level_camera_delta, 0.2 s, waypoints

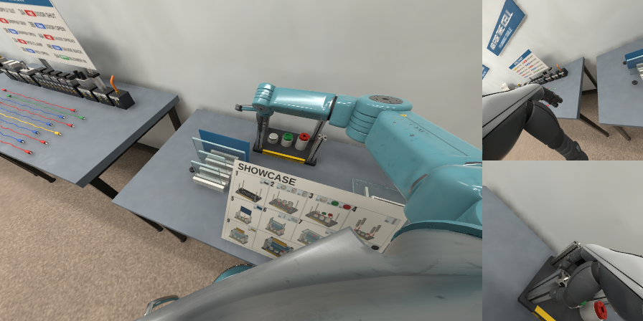R 90 466 554, 0 100 -1, 32 1 95, 23, tips 15 26 124, 24 64 125, 6 64 125. L -479 177 141, 0 100 0, 34 0 -94, 96, tips 15 12 123, 21 -106 124, 4 -106 125. Base. Head -20 52. Camera 1389, 0 79 62, 100 0 0

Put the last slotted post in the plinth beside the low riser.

R500501500500500500500t500499500i500501500m500501500 L500500500 B500500500
